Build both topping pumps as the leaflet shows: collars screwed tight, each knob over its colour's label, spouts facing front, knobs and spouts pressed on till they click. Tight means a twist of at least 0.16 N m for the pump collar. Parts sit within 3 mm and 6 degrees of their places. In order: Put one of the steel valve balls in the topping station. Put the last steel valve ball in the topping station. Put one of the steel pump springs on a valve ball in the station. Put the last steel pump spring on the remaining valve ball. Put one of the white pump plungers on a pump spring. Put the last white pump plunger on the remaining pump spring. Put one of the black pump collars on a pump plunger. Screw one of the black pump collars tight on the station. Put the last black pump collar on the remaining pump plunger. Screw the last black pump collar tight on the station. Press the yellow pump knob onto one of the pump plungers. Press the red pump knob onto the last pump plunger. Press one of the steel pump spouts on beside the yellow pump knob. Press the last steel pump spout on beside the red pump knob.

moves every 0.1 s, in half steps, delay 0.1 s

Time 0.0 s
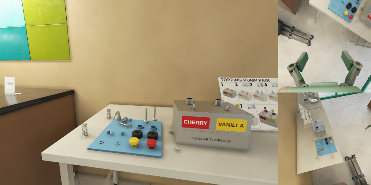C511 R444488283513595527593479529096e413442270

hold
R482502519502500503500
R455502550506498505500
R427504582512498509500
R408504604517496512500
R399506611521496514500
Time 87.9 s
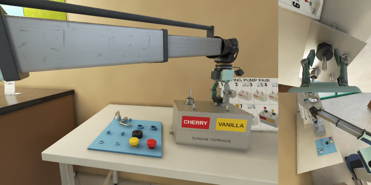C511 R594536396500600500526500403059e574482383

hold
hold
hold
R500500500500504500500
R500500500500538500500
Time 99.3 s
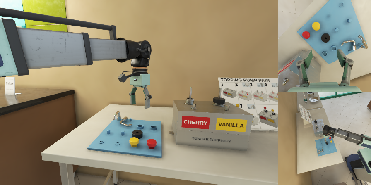C511 R501544386500600500425500566075e484489368

R497606500500450500500
R499570498500470500500
hold
hold
R500504500
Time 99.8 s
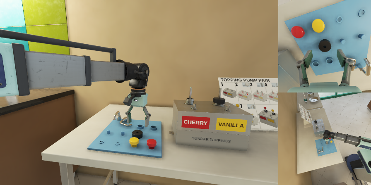C511 R499563386499600500408500538075e483506368

hold
hold
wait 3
R497518500
R497536500
R497552500
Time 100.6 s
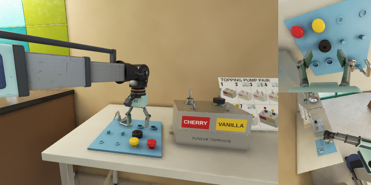C511 R499564386500600500407500538075e483506368

R497556500
R497550500
R499540498
R500524500
hold
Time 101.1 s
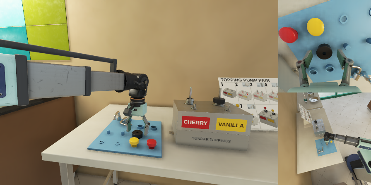C511 R499574386499600500407500538075e482515368

R500506500
R500502500500500500470
hold
hold
hold
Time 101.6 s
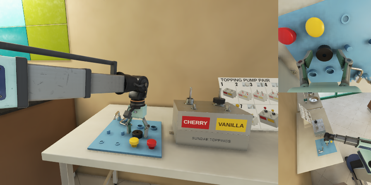C511 R499575386500600500407500538066e482516368

hold
hold
R500500500500500500495
hold
hold
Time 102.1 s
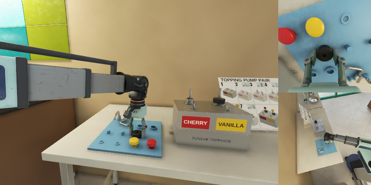C511 R499575386500600500407500538048e482516368

R500470500
R504438502500496500500
R525412506500478500500
R550402512500454500500
R577404519500424500500
R596404522500400500500
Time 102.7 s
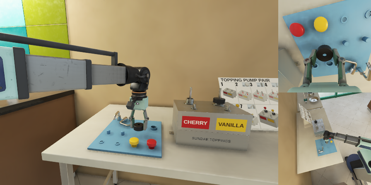C511 R502564387500600500404500529048e485507368

R607406524500386500500
R612408527500380500500
R613408529502376499500
R615408528502376499500
R614408526502374499500
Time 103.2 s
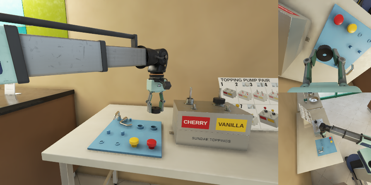C511 R521546392500600500409500458048e504491374

R614408526500374500500
R614410526500374500500
R613410529500374500500
R615412528500374500500
R615420528500378500500
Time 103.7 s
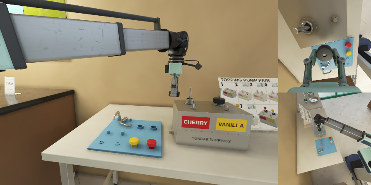C511 R544528397499600500471500404048e525475381

R600452524502396499500
R577486519502420499500
R549506511502450499500
hold
hold
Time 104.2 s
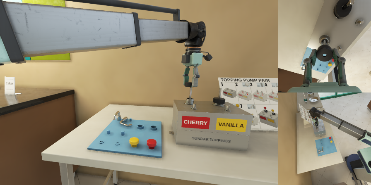C511 R562519401500600500536500407048e543467386

hold
hold
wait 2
R500504500
R498508501
R498512501
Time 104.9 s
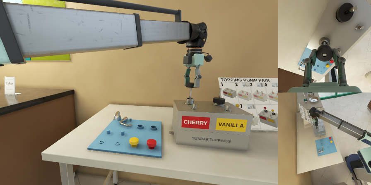C511 R563520401500600500540500408048e544468386

R498514501
R500514500
R500514500
R500514500
R500514500
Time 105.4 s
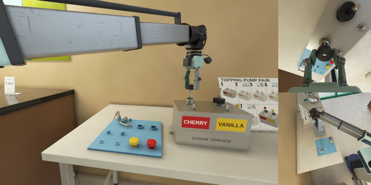C511 R563523402500600500540500408048e543470386

R500514500
R500512500
R500508500
hold
R500502500
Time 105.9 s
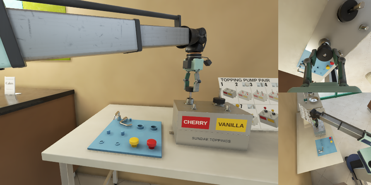C511 R563525402500600500540500408048e543472386

hold
hold
R500516500
R500530500
R500542500
R500544500
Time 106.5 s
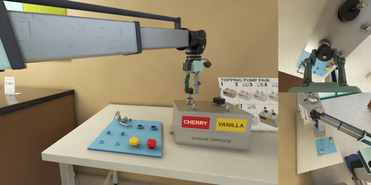C511 R563528402500600500540500408048e543474386

R500538500
R500530500
R500520500
R500516500500506500500
R500510500500544500500
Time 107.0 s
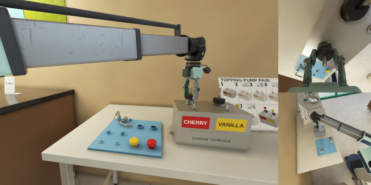C511 R563534402500600500540500408048e543480386

R500506500500590500500
R500502500500626500500
R500502500500644500500
R500502500500650500500
R500502500500652500500
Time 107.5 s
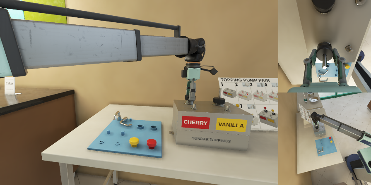C511 R562535402500600500475500403048e543481386

R500502500500652500500
R501502502498652501500
R501502502498652501500
R501502502500654500500
R501502502500654500500
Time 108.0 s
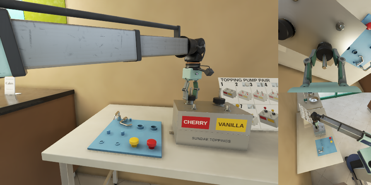C511 R562535401500600500404500470048e543481386

R501502502500654500500
R501502502500652500500
R501502502500652500500
R501502502500654500500
R501502502500654500500
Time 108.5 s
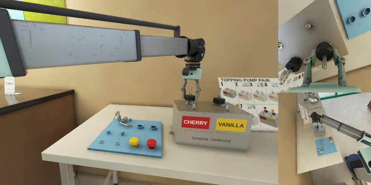C511 R562536401500600500425500566048e543481386

R501502502500654500500
R501502502500652500500
R503502500500652500500
R503502500500654500500
R503502500500654500500
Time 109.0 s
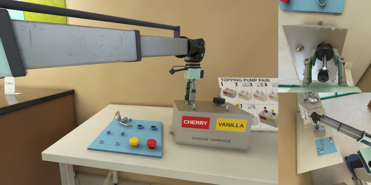C511 R562536402500600500518500598048e543481386

R501502502500654500500
R501502502500654500500
R500502500500652500500
R502502499500652500500
R502502499500652500500
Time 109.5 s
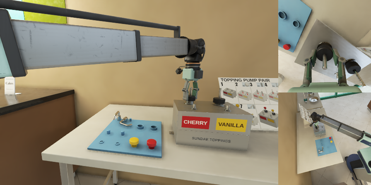C511 R562536402500600500594500535048e543482386

R502502499500654500500
R500502500500646500500
R500502500500608500500
R500502500500564500500
hold
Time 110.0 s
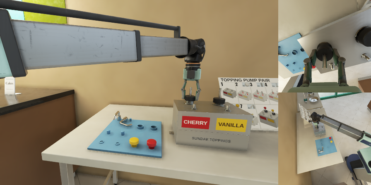C511 R562536402500600500585500447048e543482386

hold
hold
hold
R500502500500500500510
hold
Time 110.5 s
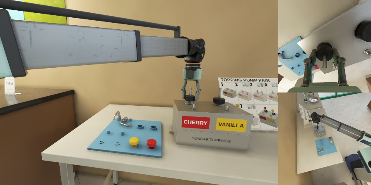C511 R562536402500600500580500441048e543482386

hold
hold
R500500500500492500500
R500500500500454500500
R500500500500410500500
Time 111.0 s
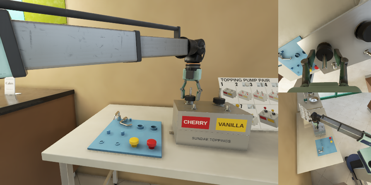C511 R562536402500600500582500442058e543482386

R500500500500376500500
R500500500500358500500
R500500500500350500500
R500500500500348500500
R500500500500348500500
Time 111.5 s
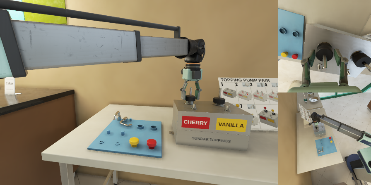C511 R562536402500600500597500523058e543482386

R500500500500348500500
R500500500500346500500
R500500500500346500500
R501500502500346500500
R501500502500348500500
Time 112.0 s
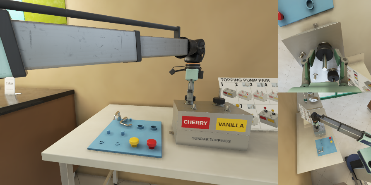C511 R562536402500600500531500595058e543482386

R500500500500348500500
R500500500500348500500
R500500500500346500500
R500500500500346500500
R500500500500346500500
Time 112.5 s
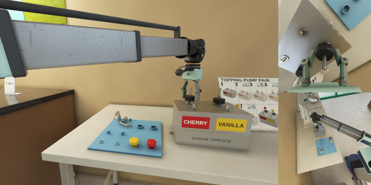C511 R563536402500600500435500576058e543482386

R500500500500348500500
R500500500500348500500
R500500500500348500500
R500500500500346500500
R500500500500346500500
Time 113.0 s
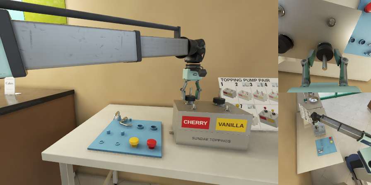C511 R563536402500600500401500483058e543482386

R500500500500346500500
R500500500500348500500
R500500500500348500500
R500500500500348500500
R500500500500346500500
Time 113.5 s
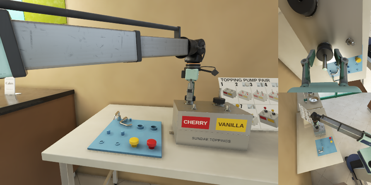C511 R563536402500600500464500407058e543482386

R500500500500354500500
R500500500500392500500
hold
hold
R500500500501490502486
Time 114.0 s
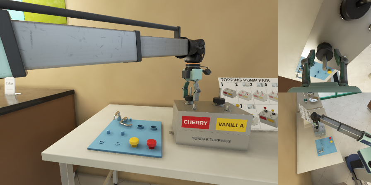C511 R563536402500600500538500407058e543482386

hold
hold
R500500500500500500500
hold
hold
R500500500500508500495
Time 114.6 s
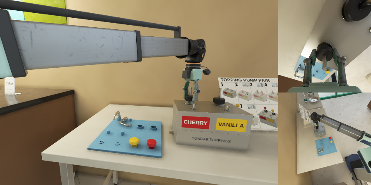C511 R563536402499600500540500408048e543482386

R500500500500546500500
R500500500500590500500
R500500500500626500500
R500500500499642498500
R500500500499650498500
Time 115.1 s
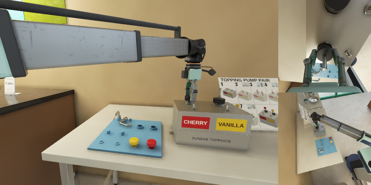C511 R563536402499600500495500400048e543482386

R500500500500652500500
R500500500498652501500
R500500500498652501500
R501500502498654501500
R501500502498654501500
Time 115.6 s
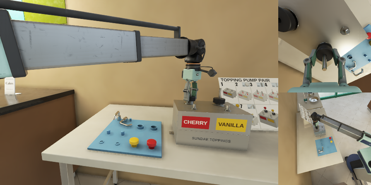C511 R562536401500600500413500451048e543482386

R501500502498654501500
R501500502500652500500
R501500502500652500500
R501500502500654500500
R501500502500654500500
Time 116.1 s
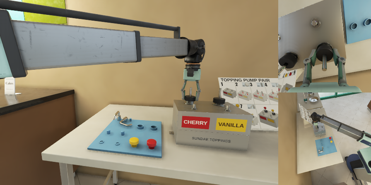C511 R562536401500600500413500550048e543482386

R501500502500654500500
R501500502500654500500
R503500500500652500500
R503500500500652500500
R503500500500652500500
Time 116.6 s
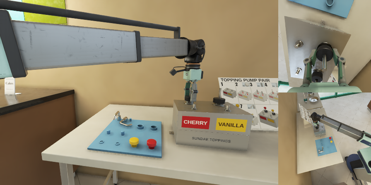C511 R562537402500600500498500600048e543482386

R503500500500654500500
R503502500500654500500
R503502500500654500500
R502502499500654500500
R502502499500654500500
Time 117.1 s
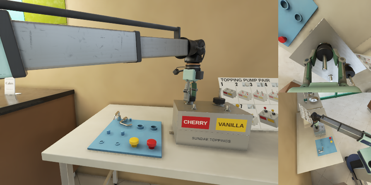C511 R562537402500600500585500553048e543482386

R502500499498654501500
R502500499498654501500
R502500499498646501500
R502500499500608500500
hold
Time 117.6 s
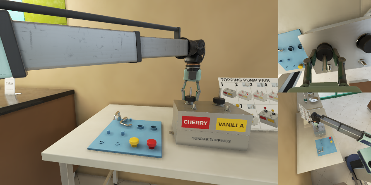C511 R562537402500600500590500457048e543482386

hold
R500500500
hold
hold
R500500500500500500510
hold
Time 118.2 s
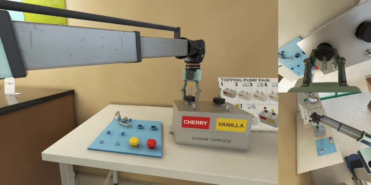C511 R562537402500600500581500441048e543482386

hold
R500500500
R500500500500492500500
R500500500500454500500
R500500500500410500500
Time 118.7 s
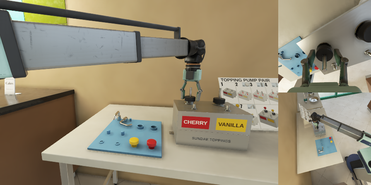C511 R563537402500600500581500441058e543482386

R500500500500376500500
R500500500500358500500
R500500500500352500500
R500500500500348500500
R500500500500348500500
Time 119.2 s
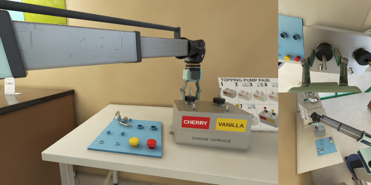C511 R563537402500600500599500512058e543482386

R500500500500346500500
R500500500500346500500
R500500500500346500500
R500500500500348500500
R500500500500348500500
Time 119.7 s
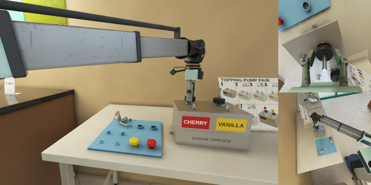C511 R563537402500600500540500591058e543482386

R500500500500348500500
R500500500500346500500
R500500500500346500500
R500500500500346500500
R500500500500348500500
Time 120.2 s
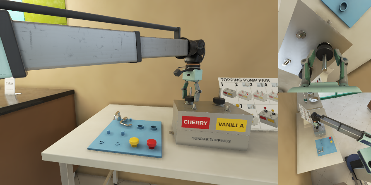C511 R563537402500600500443500582058e543482386

R500500500500348500500
R500500500500348500500
R500500500500346500500
R500500500500346500500
R500500500500346500500
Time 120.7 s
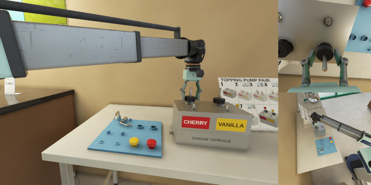C511 R563537402500600500400500493058e543482386

R500500500500348500500
R500500500500348500500
R500500500500348500500
R500500500500346500500
R500500500500346500500
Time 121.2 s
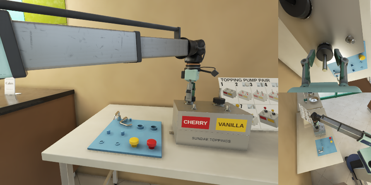C511 R563537402500600500454500411058e543482386

R500500500500354500500
R500500500500392500500
hold
hold
R500500500501490502486
